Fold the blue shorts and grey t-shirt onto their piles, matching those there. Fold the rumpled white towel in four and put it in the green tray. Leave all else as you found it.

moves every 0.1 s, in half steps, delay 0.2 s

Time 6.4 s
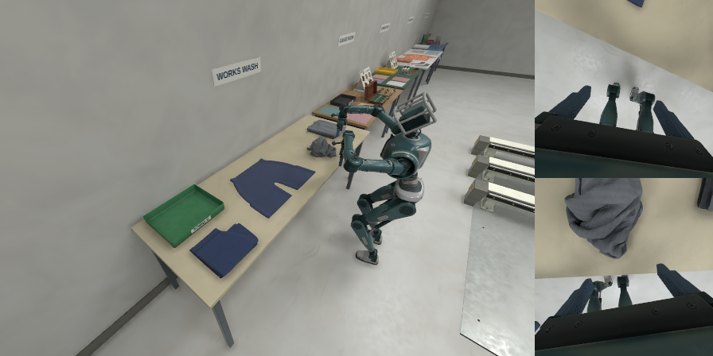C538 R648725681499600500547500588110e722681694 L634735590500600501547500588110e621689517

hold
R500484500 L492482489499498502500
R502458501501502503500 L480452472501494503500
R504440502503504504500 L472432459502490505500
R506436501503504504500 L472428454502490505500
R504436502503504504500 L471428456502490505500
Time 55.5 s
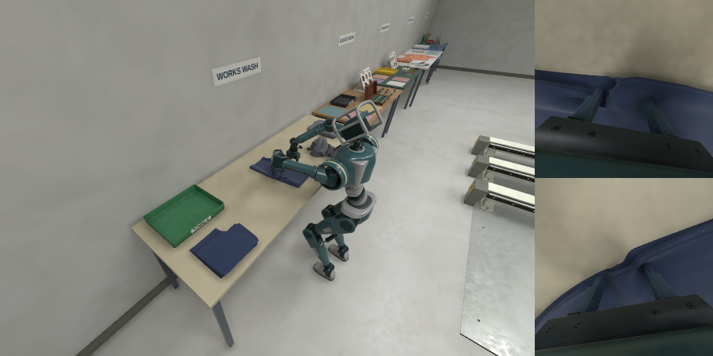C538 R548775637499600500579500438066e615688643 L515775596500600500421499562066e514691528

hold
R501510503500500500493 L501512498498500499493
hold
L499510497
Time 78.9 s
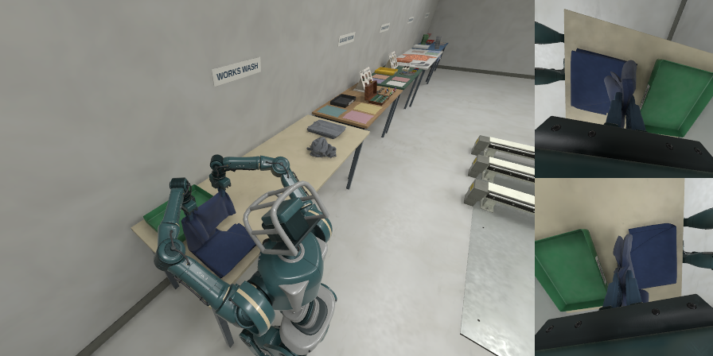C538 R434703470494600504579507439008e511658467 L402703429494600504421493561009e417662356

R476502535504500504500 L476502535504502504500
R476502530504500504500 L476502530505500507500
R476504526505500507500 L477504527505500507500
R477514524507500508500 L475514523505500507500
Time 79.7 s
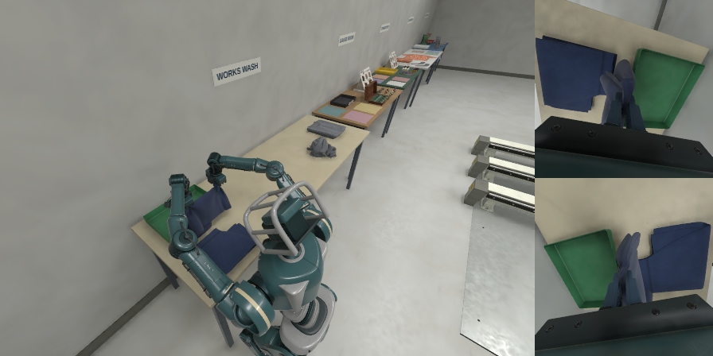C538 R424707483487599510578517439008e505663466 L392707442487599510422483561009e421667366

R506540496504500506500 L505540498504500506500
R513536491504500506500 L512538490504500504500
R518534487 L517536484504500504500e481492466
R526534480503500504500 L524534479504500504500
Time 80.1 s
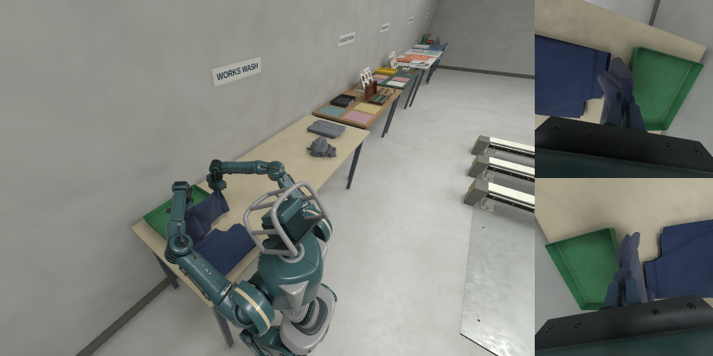C538 R423716484482597514577523440008e507664469 L390716443482597514424477560009e418670363

R532534476504500504500 L532532476504500504500
R542534470504500504500 L540532469503500504500
R545532464503500504500 L543530464503500504500
R531518475 L531520475
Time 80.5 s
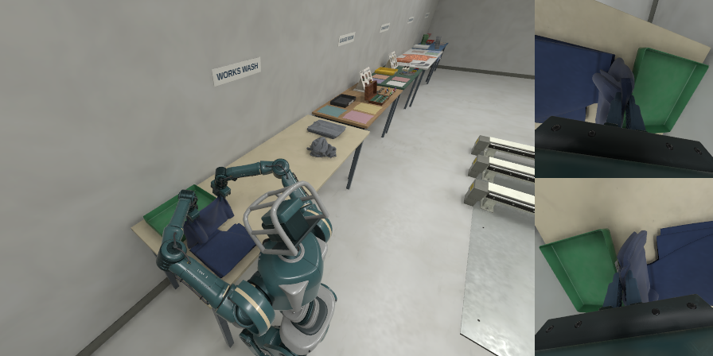C538 R428724480479596517576527441008e514663473 L395724439479596517424473559009e414668355

R512506490
hold
hold
hold
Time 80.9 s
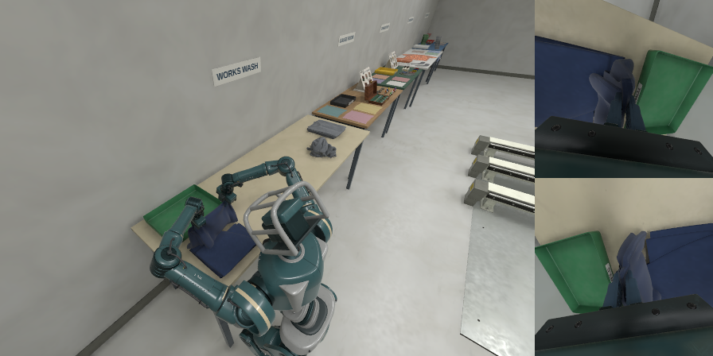C538 R434728475477596518575529441008e520662475 L402728434477596518425470559009e412667350

hold
hold
hold
hold
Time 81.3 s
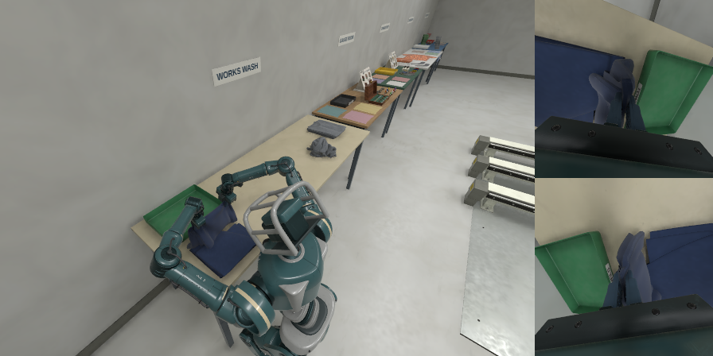C538 R434728475477596518575529441008e520662475 L402728434477596518425471559009e412667350

hold
hold
R510512494503500504500 L509512491503500504500
R519524485504500506500 L519524485504500506500
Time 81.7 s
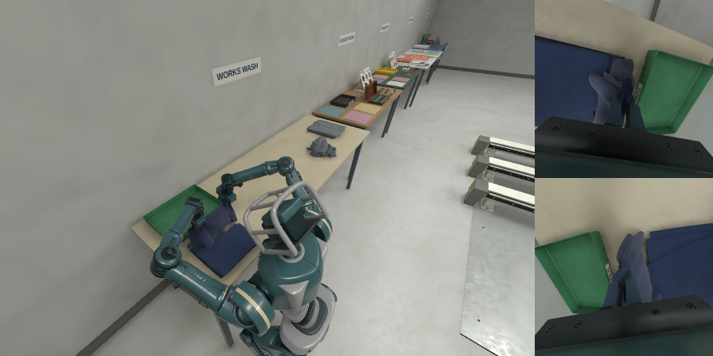C538 R434728475477596518575529441008e520662475 L402728434477596518425471559009e412667350

R526530480505500507500 L523528480504500506500
R526528480504500506500 L523528480504500504500
R525528481504500504500 L524528479504500504500
R523528480504500504500e516512513 L524528479504500506500
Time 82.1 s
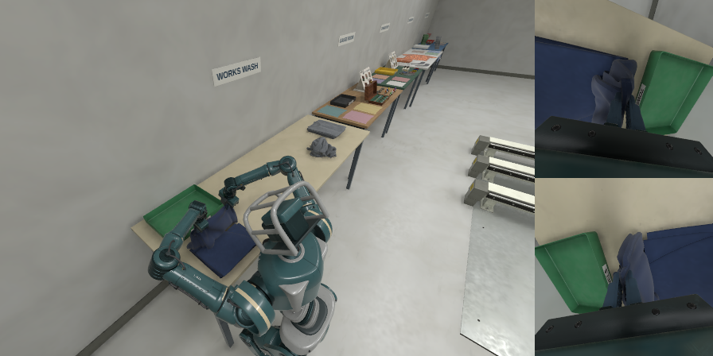C538 R437732472474594520574533442008e523662476 L405732432474594520426467559009e411667348

R524528479504502506500e515514514 L523528480505500507500
R526528480504500506500 L525528481505500507500
R526528480504500504500 L526526480504500504500
R526528480504500504500e511512510 L526526480504500504500e503494495
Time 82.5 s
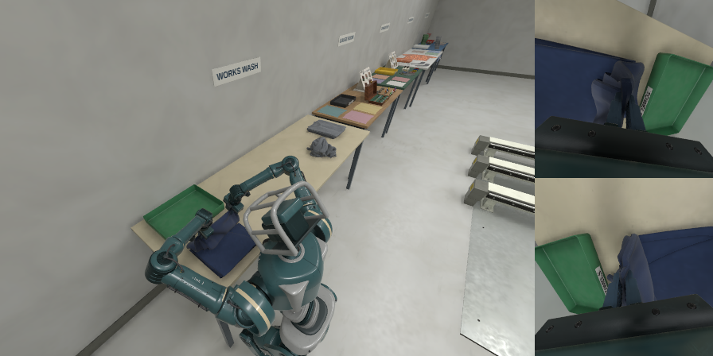C538 R442738468470593523573538442008e526663478 L410738427470593523427462557009e410666345

R526526480504500506500e512524515 L523524480504502504500
R526526480504500506500e511522514 L526526480504502506500
R526526480506500505500 L527526478504500506500
R526526480506500505500 L527526478504500506500
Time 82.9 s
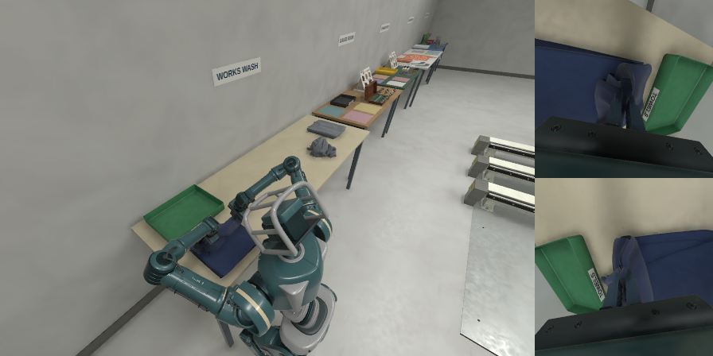C538 R448744464466591526571542444008e528666480 L415744423467590527429457556009e411665344

R526524480504500506500 L526526480504500506500
R526526480504500506500e505524512 L526526480504500504500
R527526478504500504500e502534514 L526524480506500505500
R527524478506500505500 L527524478505500507500
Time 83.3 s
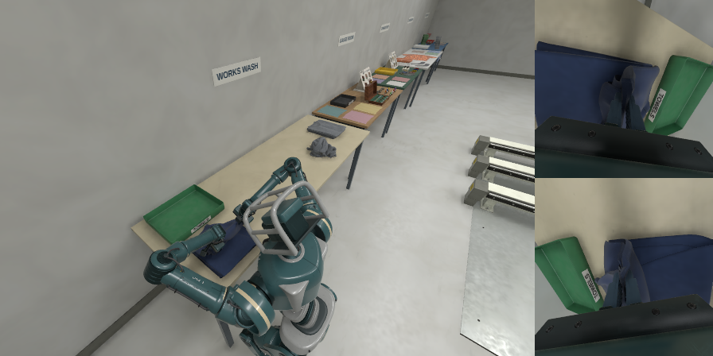C538 R454750459462588529569548445008e530670482 L422750418462588530432452555009e410666345

R527522478505500507500 L527522478504500506500
R529522479504500506500 L527522478504500506500
R529520479504500504500 L528522476504500504500
R530520477 L531520475503500504500
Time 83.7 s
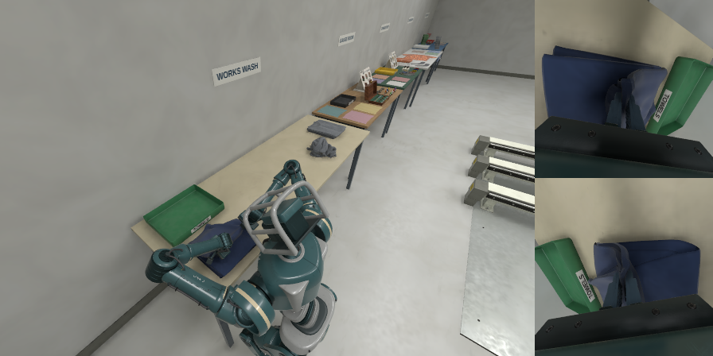C538 R459755455459585532567552447008e529674484 L427755414459585533434448553009e410668346

R531518475503500504500 L531518475503500504500
R531518475503500504500 L531518475503500504500e508510524
R532518476 L532516476
R530516477502500501500e483512498 L530514477501500503500
